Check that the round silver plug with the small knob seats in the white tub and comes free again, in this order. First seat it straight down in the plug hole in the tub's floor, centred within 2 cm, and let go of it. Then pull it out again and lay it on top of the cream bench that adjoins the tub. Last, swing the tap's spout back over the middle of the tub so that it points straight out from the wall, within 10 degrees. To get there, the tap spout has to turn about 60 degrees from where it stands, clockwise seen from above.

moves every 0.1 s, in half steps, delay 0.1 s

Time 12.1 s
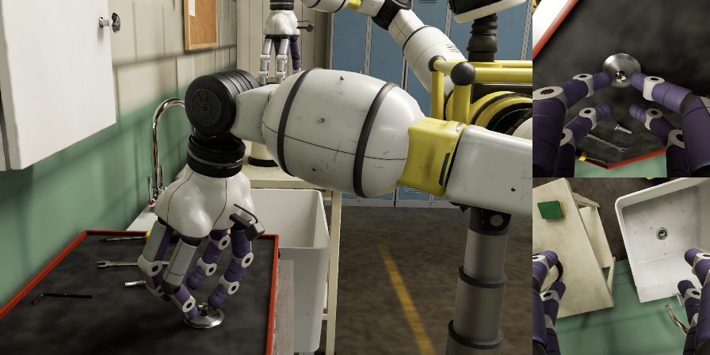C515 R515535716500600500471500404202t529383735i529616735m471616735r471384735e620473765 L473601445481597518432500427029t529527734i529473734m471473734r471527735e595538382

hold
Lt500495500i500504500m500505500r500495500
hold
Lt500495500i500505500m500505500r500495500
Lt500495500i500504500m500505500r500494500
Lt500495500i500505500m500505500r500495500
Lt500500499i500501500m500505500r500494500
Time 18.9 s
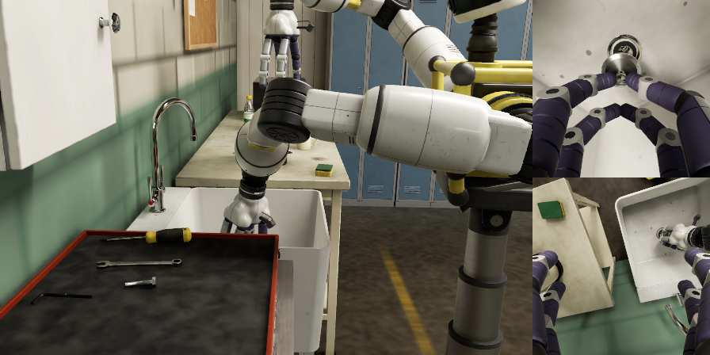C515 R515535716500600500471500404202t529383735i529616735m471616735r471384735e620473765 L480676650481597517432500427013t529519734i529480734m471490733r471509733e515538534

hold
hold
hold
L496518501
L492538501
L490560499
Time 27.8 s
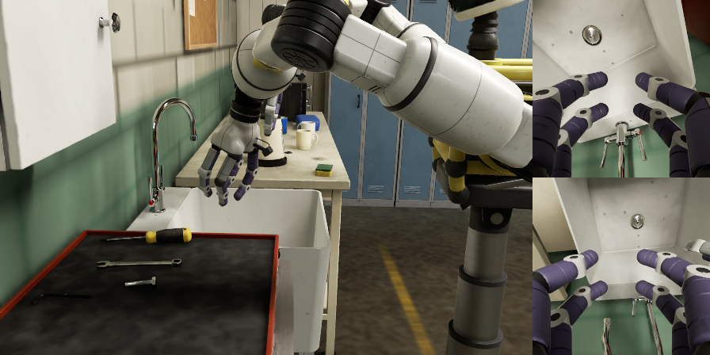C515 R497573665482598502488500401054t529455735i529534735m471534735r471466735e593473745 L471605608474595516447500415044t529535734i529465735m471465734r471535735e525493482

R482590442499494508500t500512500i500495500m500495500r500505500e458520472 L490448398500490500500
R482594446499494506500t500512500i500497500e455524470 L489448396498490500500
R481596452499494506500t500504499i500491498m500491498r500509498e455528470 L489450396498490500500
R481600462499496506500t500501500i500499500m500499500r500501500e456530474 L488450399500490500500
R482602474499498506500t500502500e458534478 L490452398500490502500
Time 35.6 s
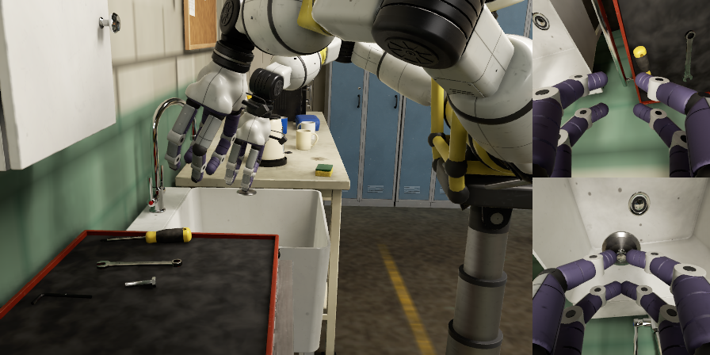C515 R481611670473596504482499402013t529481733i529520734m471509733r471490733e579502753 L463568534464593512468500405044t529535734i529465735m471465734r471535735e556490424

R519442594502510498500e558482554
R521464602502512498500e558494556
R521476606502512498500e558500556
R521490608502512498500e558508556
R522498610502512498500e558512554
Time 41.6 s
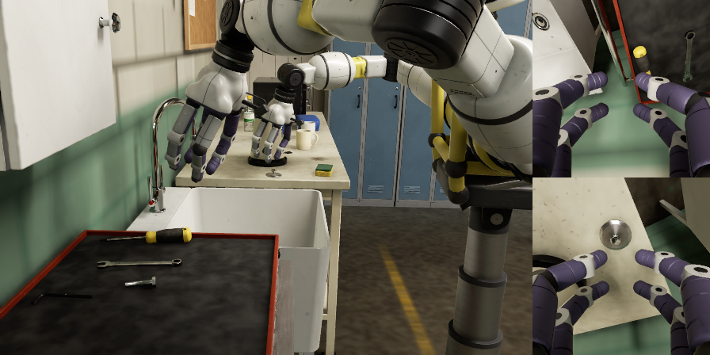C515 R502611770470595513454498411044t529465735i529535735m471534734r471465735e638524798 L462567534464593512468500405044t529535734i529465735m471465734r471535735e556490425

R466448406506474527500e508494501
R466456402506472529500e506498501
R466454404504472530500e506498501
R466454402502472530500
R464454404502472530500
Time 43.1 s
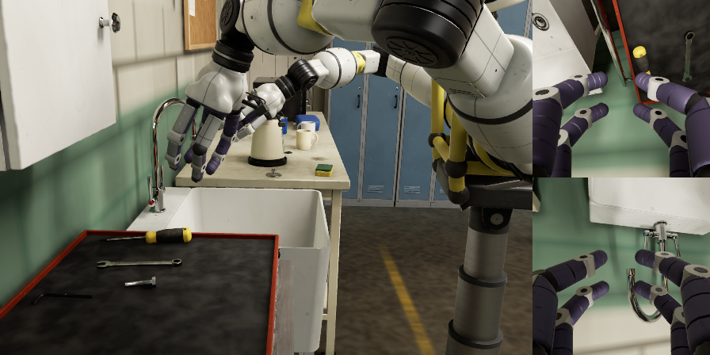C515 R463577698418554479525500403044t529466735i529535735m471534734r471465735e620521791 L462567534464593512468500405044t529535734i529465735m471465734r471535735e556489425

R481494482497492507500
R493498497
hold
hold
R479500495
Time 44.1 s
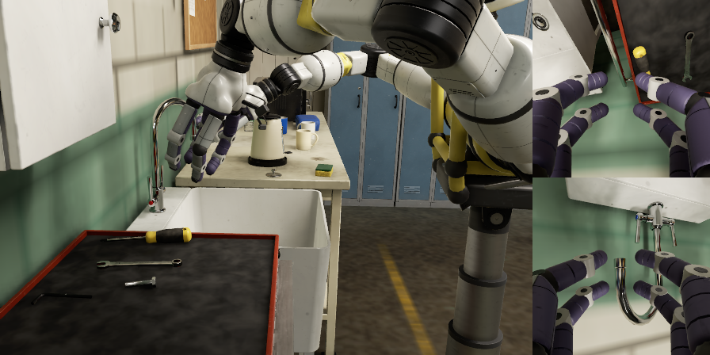C515 R446576691417550474530499404044t529466735i529535735m471534734r471465735e606520784 L463567534464593512468500405044t529535734i529465735m471465734r471535735e556489425

R430500476
R438500472
R474498461
R515500449500504502500
R547500447500510502500
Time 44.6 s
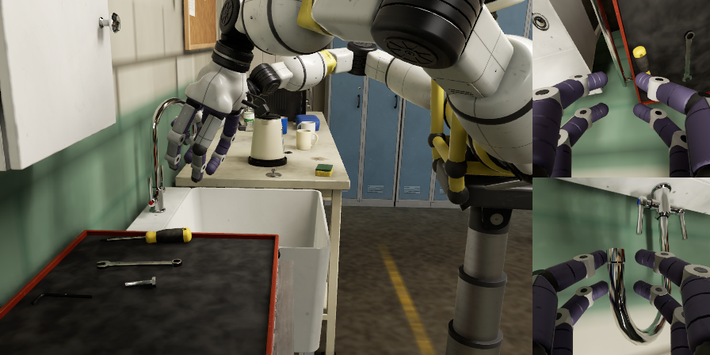C515 R433576682418550474530499404044t529466735i529535735m471534734r471465735e595519776 L462568534465593512468500405044t529535734i529465735m471465734r471535735e556490425

R555500448500512502500
R555500444500512502500
R550500436500512500500m500501500e477496481
R543500431500512500500t500500499e465488467
R535502430502512500500e460484461
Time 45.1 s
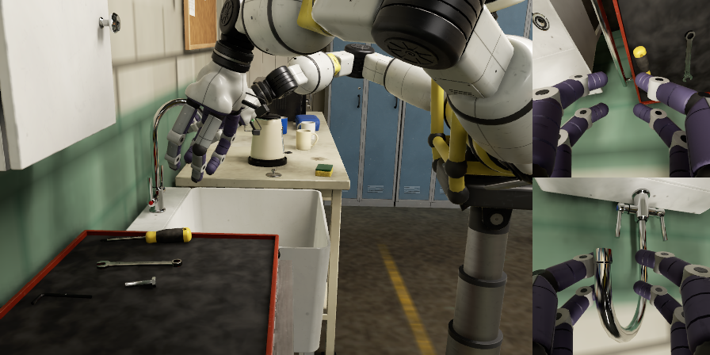C515 R446576668414549483519500402045t529465735i529535735m471535734r471465735e590520772 L463567534464593512468500405044t529535734i529465735m471465734r471535735e556490425

R530504427502510498500
R524502426500512498500
R517500421500512498500t501501500
R509502422500512500500
R503502435500510500500t500502500e450484432
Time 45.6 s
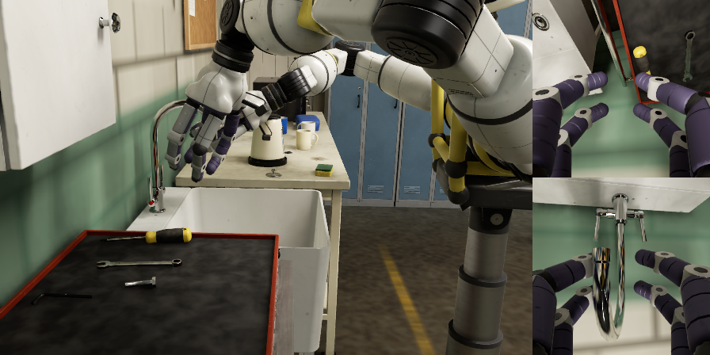C515 R452576649413549492509499400045t530464734i529535735m471535734r471465735e576517758 L463567534465593512468500405044t529535734i529465735m471465734r471535735e556490425

R501502449502508500500
R500500472
hold
R500500502
hold
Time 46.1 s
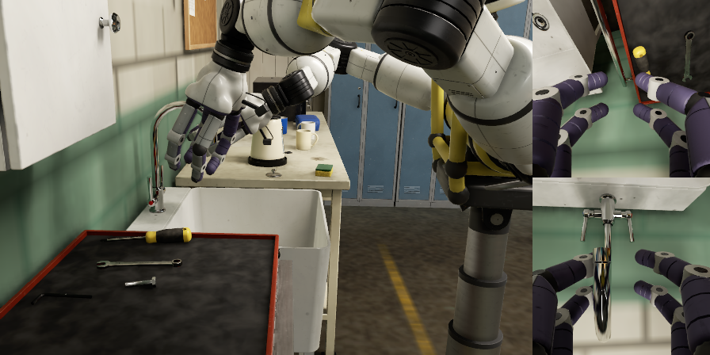C515 R452576640413549497503501400044t530466734i529535735m471535734r471465735e570515750 L462567534464593512468500405044t529535734i529465735m471465734r471535735e556490425

R501500504t500493500i500506500m500506500r500494500
R501500520498500498500t500481500i500518500m500518500r500482500
R507500537
R538498537
R570498522500498498500e534492538
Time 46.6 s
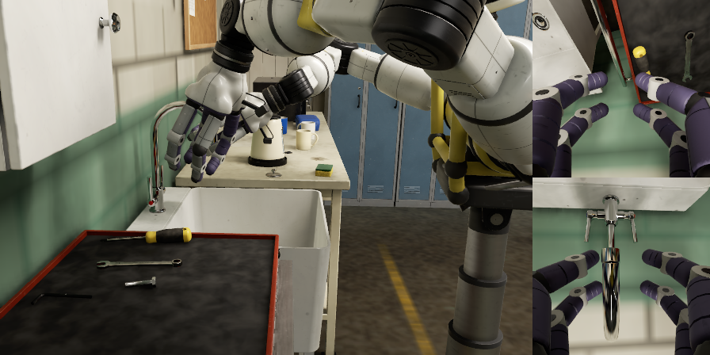C515 R454576645413550497503499400077t530448734i529551735m471551734r471449735e575516756 L462568534464593512468500405044t529535734i529465735m471465734r471535735e556490424

R589498512e533486534
R590500505501500496500e528484526
R587506504502500486500e522480513
R581506503503502475500e519468507
R571504502502502469500e518460501
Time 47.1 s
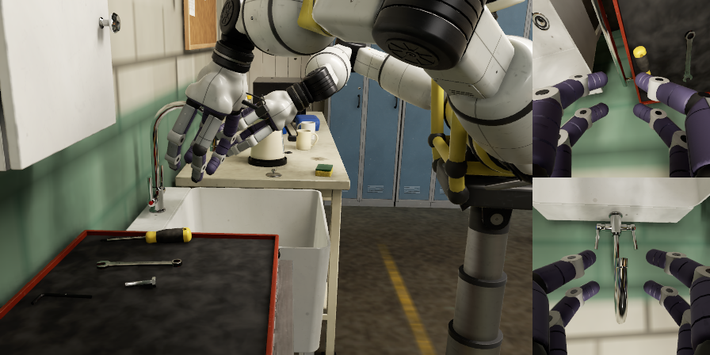C515 R476577648416554495505499400080t530447734i529553735m471553734r471447735e583512763 L462568534464593512468500405044t529535734i529465735m471465734r471535735e556490424

R563508503503502465500e516458498
R555508504503500465500
R551506503503500467500
R540504500502500473500
R530504500501500480500
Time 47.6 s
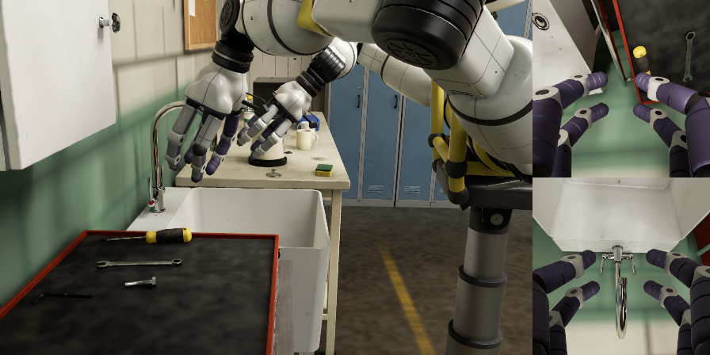C515 R493579648433575497504499400080t530447734i529553735m471553734r471447735e586505762 L463567534464593512468500405044t529535734i529465735m471465734r471535735e556490425

R514504500
R504502499
hold
hold
hold
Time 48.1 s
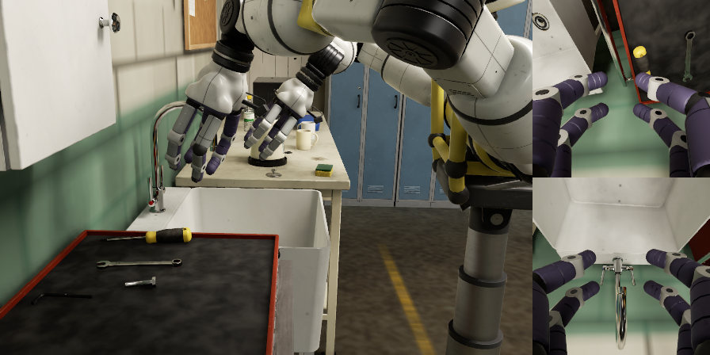C515 R496580648438579497504499400080t530447734i529553735m471553734r471447735e586504762 L462568534464593512468500405044t529535734i529465735m471465734r471535735e556490425

hold
hold
hold
hold
hold
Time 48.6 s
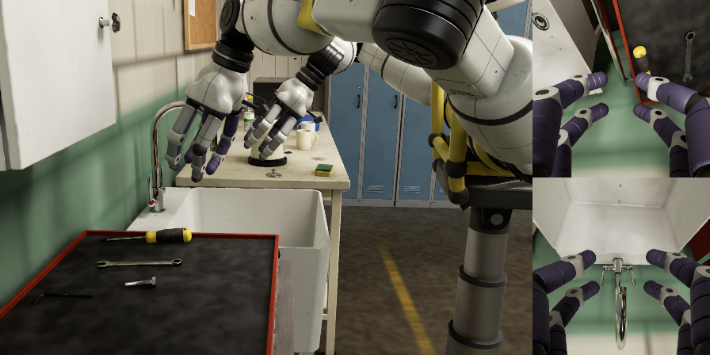C515 R496580648439579497504499400080t530447734i529553735m471553734r471447735e586504762 L462567534464593512468500405044t529535734i529465735m471465734r471535735e556490425

hold
hold
hold
hold
hold
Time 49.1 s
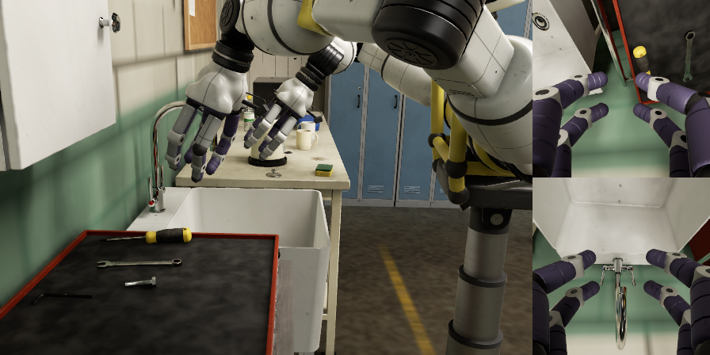C515 R496580648439579497504499400080t530447734i529553735m471553734r471447735e586504762 L462567534464593512468500405044t529535734i529465735m471465734r471535735e556490425

done
